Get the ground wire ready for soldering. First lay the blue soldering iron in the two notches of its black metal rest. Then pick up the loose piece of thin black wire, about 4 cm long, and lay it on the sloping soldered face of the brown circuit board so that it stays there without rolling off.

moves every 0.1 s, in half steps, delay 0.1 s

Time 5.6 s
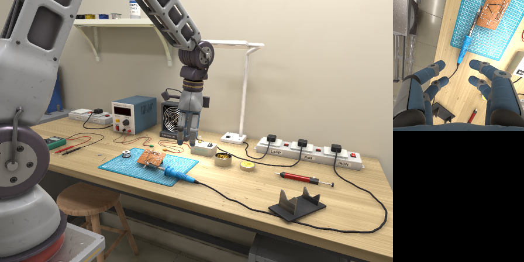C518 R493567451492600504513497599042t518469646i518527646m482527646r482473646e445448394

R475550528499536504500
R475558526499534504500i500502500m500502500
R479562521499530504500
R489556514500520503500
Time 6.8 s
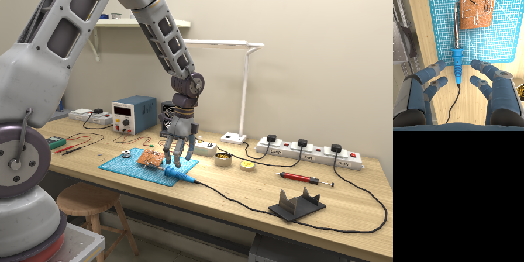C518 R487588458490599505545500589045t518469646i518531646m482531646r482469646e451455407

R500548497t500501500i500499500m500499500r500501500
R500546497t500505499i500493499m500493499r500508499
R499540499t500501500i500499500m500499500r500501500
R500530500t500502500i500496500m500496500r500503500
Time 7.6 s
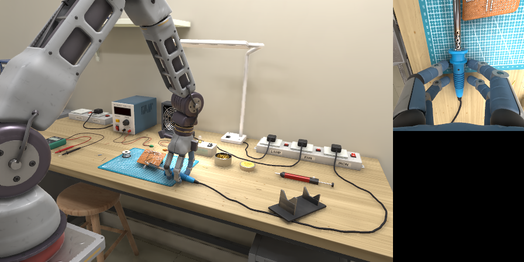C518 R487601458490599505545500589036t518474647i518526647m482526647r482474647e457462413

Rt500502500i500498500m500498500r500502500
Rt500506500i500494500m500494500r500505500
Rr500505500
Rt500506500i500494500m500494500r500505500
Rt500506500i500494500m500494500r500505500
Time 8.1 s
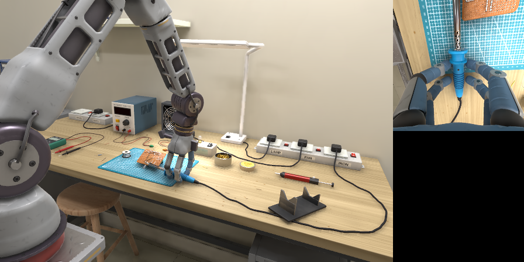C518 R487601458490599505545500589025t518480647i518521647m482521647r482478647e457462413

Rt500506500i500494500m500494500r500505500
Rt500503500i500494500m500494500r500505500
Rt500500499i500499499m500500499r500505500
Rt500506498i500493497m500493497r500506498
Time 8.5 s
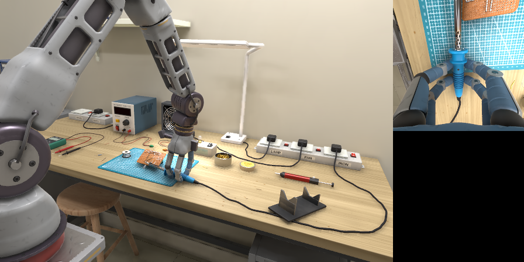C518 R487601458490599505545500589019t518483648i518518648m482517648r482482647e457462413

Rt500513495i500484493m500484493r500515494
Rt500519492i500475489m500475489r500522489
Rt500519492i500473488m500474488r500524489
R500500500i500474488r500523489
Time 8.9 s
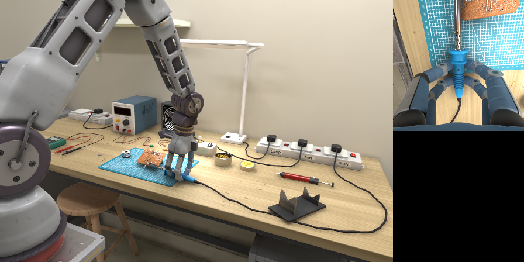C518 R487602458490599505545500589016t518485647i518517646m482516646r482484646e457462413

hold
hold
R500488500
R500472500
R501454499
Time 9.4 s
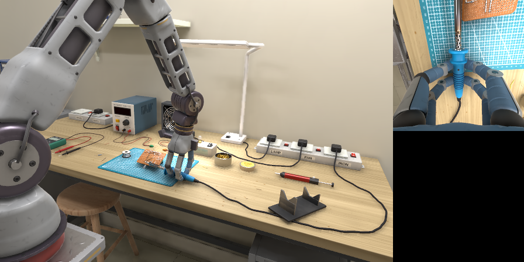C518 R487600458490599505545500589016t518485647i518516646m482516646r482484646e457461413

R506440497
R513434493
R518436490
R520452491
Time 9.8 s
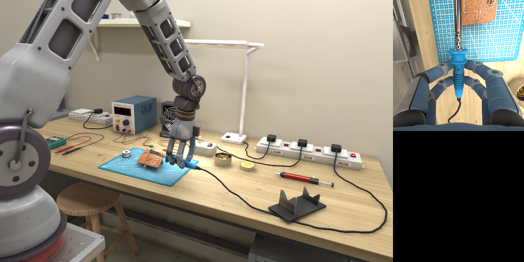C518 R488587457490599505545500589016t518485647i518516646m482516646r482484646e453456407

R516468493
R507486496
hold
hold
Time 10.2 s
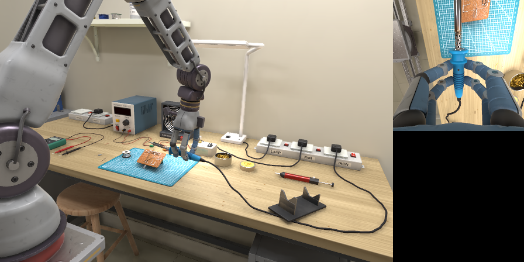C518 R491581455490599505545500589016t518485647i518516646m482516646r482484646e451453403

hold
R516500496500494500500
R534500491500488500500
R558502484499480499500
R578502476499472499500
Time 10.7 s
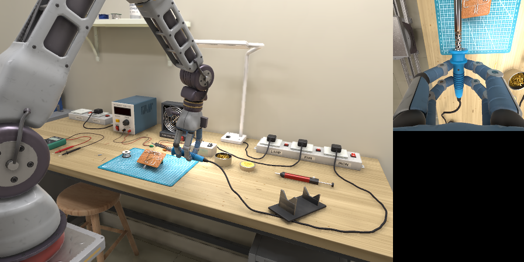C518 R494582454489599505541500591016t518485647i518516646m482516646r482484646e453454403

R596504471499466499500
R603504470499464499500
R606504470499462499500
R605502468499462499500
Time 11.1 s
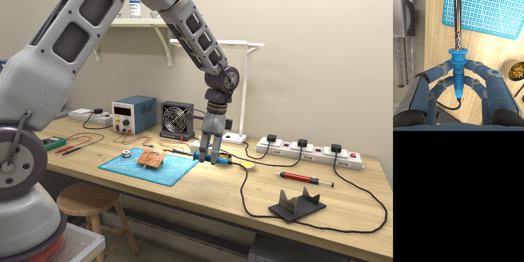C518 R514582449489599501518501598016t518485647i518516646m482516646r482485646e463459402

R605504468500462500500
R605504468500462500500
R604504466499464499500
R602504463499466499500
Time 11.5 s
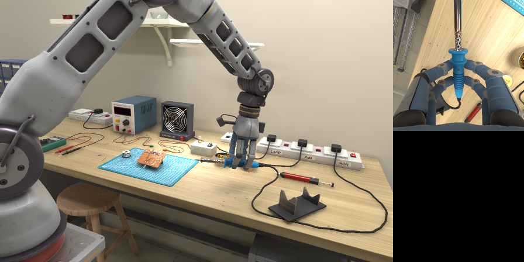C518 R536583441489599498489501599016t518485647i518516646m482516646r482485646e477468401

R595504461499468501500
R583504461499470501500
R576504460500474500500
R571504457501478499500
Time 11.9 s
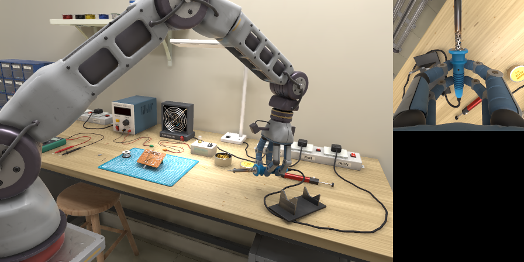C518 R557584433489599495465501594016t518485647i518516646m482516646r482485646e488478399

R566504453500480500500
R559504452500482500500
R546504459500488500500
R530502470501492499500
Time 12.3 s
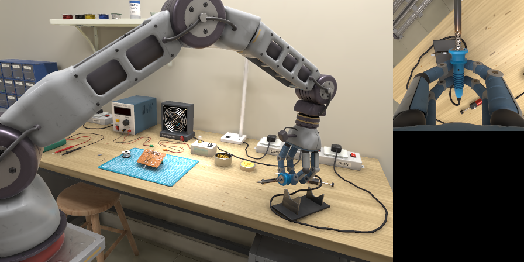C518 R571585423489599494451500587016t519485647i518516646m482516646r482485646e497486395

R515502484
hold
hold
hold
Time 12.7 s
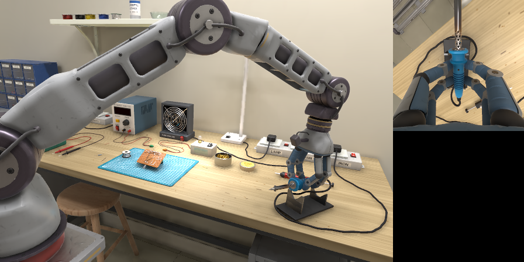C518 R575586419489599494448500585016t519485647i518516646m482516646r482485646e499488393

hold
hold
R501498499
R510496493
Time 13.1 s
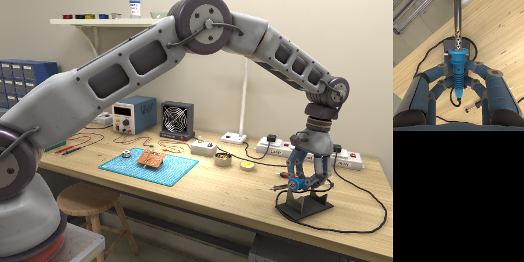C518 R575586419490599494448500586016t519485647i518516646m482516646r482485646e499488393

R520496486499502501500
R531498480499504501500
R537504477500506500500
R534510483
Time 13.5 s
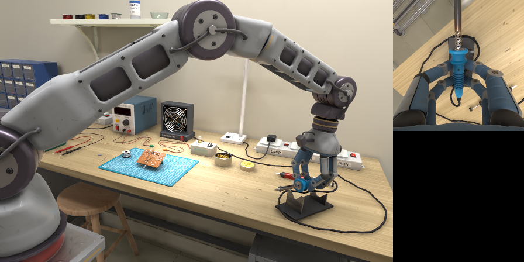C518 R579585416489599494449500586016t519485647i518516646m482516646r482485646e501491392

R524516493
R511510497
hold
hold
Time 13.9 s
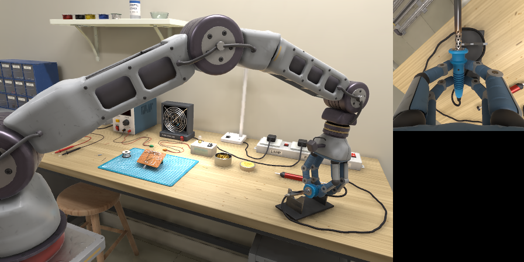C518 R584588414489599494451500587016t519485647i518516646m482516646r482485646e505497391

hold
R501510501497502503500
R500520503496502504500
R494518514
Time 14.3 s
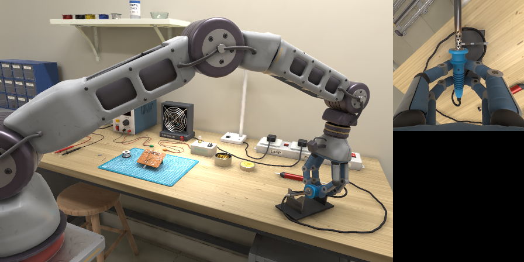C518 R585589414488599493452500588016t519485647i518516646m482516646r482485646e505498391

R486504526
R482506530
R485508527
R489514517501500499500
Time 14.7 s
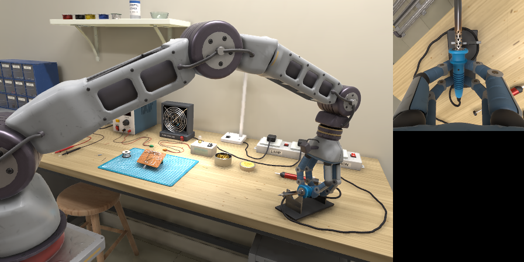C518 R581591419487599492452501588016t519485647i518516646m482515646r482484646e505499395

R494518509
R497520503503500497500
R499520501
R500510497
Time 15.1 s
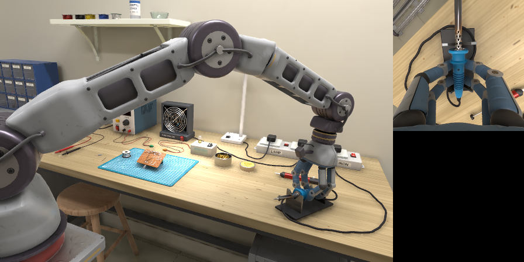C518 R580595421489599494452500588016t519485647i518516646m482515646r482484646e504499395

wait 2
R500504500
hold
Rt500511494i500482492m500483492r500516493
Rt500499498i500497498m500498498r500502498
Rt500491500i500507500m500508500r500492500
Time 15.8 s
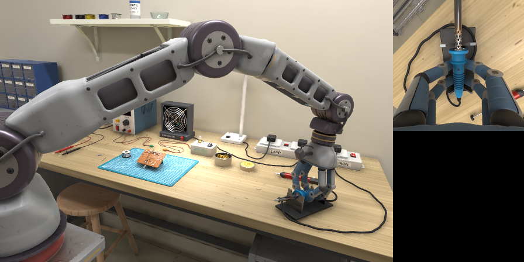C518 R581596421489599494452500588016t519485646i518516646m482516646r482484646e504499395

Rt500490501i500509501m500510501r500490501
Rt500491501i500510501m500510501r500490501
Rt500497501m500505501r500495501
Ri500502500m500501500r500499500
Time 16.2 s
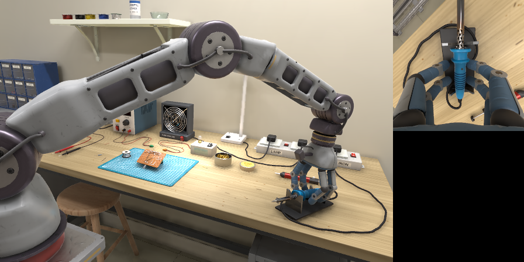C518 R581596420489599494452500588033t519475647i518524647m482524646r482476646e505499395

R500498500t500499500i500502500m500502500r500498500
R500488500t500495500i500505500m500505500r500495500
R500474500t500491500i500508500m500508500r500492500
R500460500t500490500i500510500m500510500r500490500
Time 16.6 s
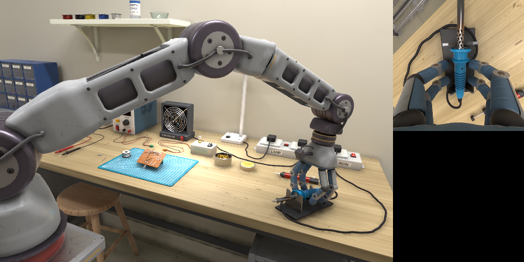C518 R581595420489599494452500588039t519473647i518528647m482528647r482472647e504499395

R500452500i500508500m500508500r500492500
R500444500
R500438500t500498500
R500450500
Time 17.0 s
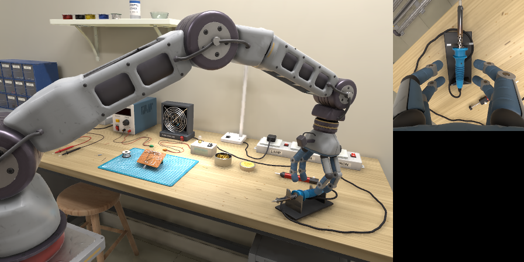C518 R581585420489599494452500588058t519463647i518537647m482537647r482463647e502494394

R500466500
R500484500
R500494500
hold
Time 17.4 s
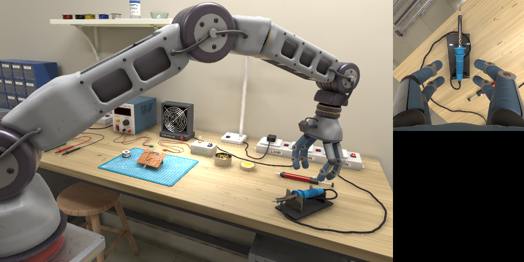C518 R581577420489599494452500588060t519462647i518538647m482538647r482462647e501492394

hold
Rt500498500i500502500m500502500r500498500
Rt500489502i500511502m500511502r500489502
Rt500477502i500523502m500524502r500477502
Rt500472501i500530500m500531500r500472501
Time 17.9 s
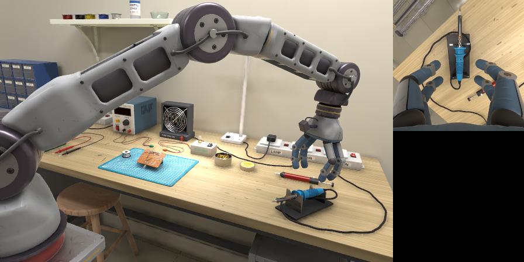C518 R581577420489599494452500588073t519455648i518544648m482544648r482456648e501492394

Rt500478499i500525498m500525498r500474498
Rt500487498
Rt500492497r500493498
hold
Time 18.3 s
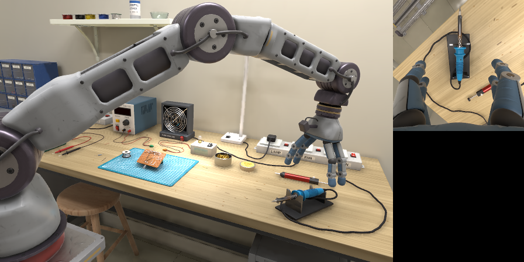C518 R581577420489599494452500588126t519428648i518573647m482573647r482427647e501492394

Rt500499499
R492500503500498500500t500509500i500497500m500497500r500503500
R479500510501496499500t500513501i500494500m500494500r500507500
R456498521501494499500t500512500i500491500m500491500r500509500
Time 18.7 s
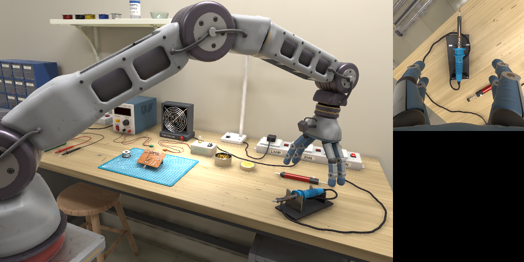C518 R579577421489599494451500587125t519431647i518571647m482571647r482428647e501491394

R432496531503490497500t500509500i500490500m500490500r500510500
R410498543503486497500i500490499m500490499r500510499
R393496549503484497500t500504500i500490499m500490499r500511500
R381498554504482496500t500504500i500490500m500490500r500511500
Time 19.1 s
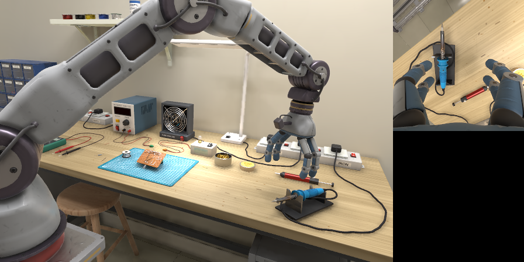C518 R563577429492599495444500583100t519442647i518558647m482558647r482441647e491479396

R377496556504482496500t500505500i500490500m500490500r500511500
R376498557504482499500t500506500i500489499m500489499r500511498
R376498557504482499500t500507500i500489494m500489494r500511493
R377500556503482497500t500508500i500489490m500489490r500511489
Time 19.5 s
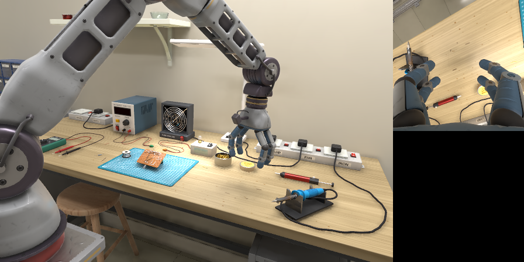C518 R537576441495600497433499574081t519449647i518546646m482546646r482455646e474465400

R377502556503482497500t500508497i500489486m500489486r500511486
R377502556504482499500t500508493i500490489m500490489r500510490
R379500557503482500500t500508491i500490494m500490494r500510495
R379502557501482499500t500509488i500490498m500490498r500510499
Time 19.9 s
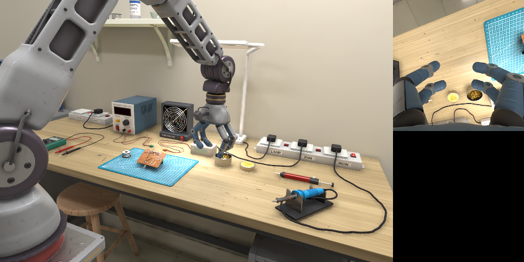C518 R510577453498600499423500564056t519459642i518531632m482531632r482470631e458457403

R377504559501482499500t500510490i500490499m500490499r500511499
R376506557503482500500t500509494i500489500m500489500r500511500
R377508556503482500500t500507498i500495500m500495500r500505500
R379506554501482499500t500506499i500495500m500495500r500505500
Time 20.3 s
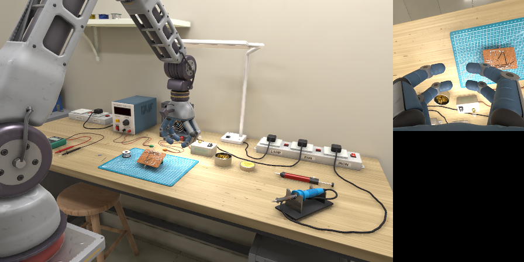C518 R484578466500600499415500553032t519471631i518519631m482519631r482482631e445453407

R379508557500482500500t500505500i500496500m500496500
R379512557501482501500t500507500i500496500m500496500r500503500
R379514557501482501500t500506500
R377512556501482501500t500506500
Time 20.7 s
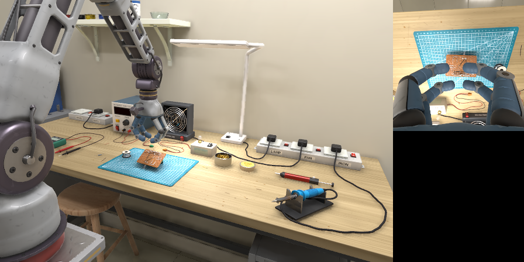C518 R457580479501600500409501541020t519479631i518515631m482515631r482485631e434453412

R379514557501482501500t500505500
R384520554501482501500t500501499i500498499m500498499r500502499
R391528550499484501500t500503498i500494497m500494497r500506497
R404534543499486501500t500501500i500499500m500499500r500501500
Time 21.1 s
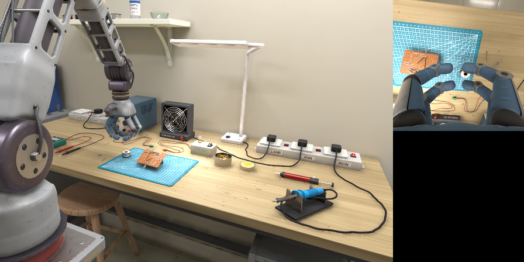C518 R432583491501600500404501529014t519484630i518513630m482513630r482487630e423456421

R418542537501488501500t500502501i500502501m500502501r500498501
R437542530501490501500t500501501
R458534520501494501500
R479522510501496501500
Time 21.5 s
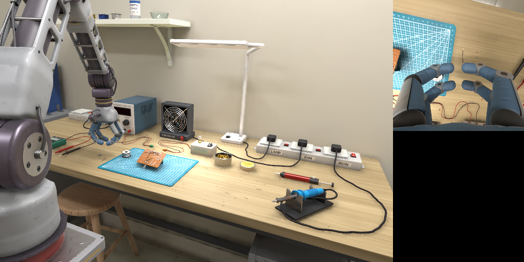C518 R415592498501600499402501521012t519486631i518514631m482513631r482486630e415462430

R493510504
hold
hold
hold
R500512500
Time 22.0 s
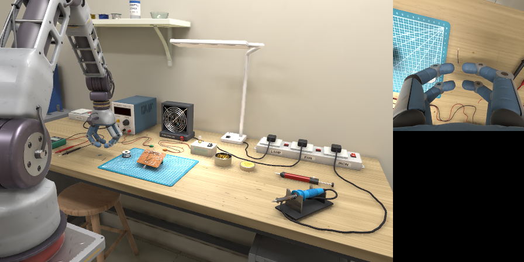C518 R414594499500600500402500519012t519486631i518514631m482514631r482486631e414464432

R501528499
R501542499
R501546499500502500500
R500542500
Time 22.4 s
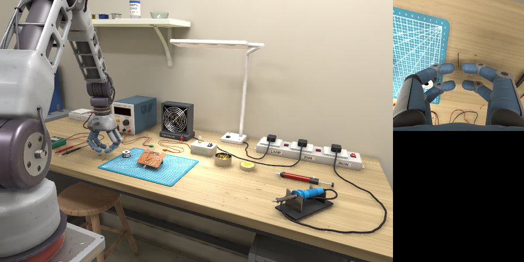C518 R414602499500600500402500520012t519486631i518514631m482514631r482486631e414468437

R500528500
R500520500
R500516500
R500510500
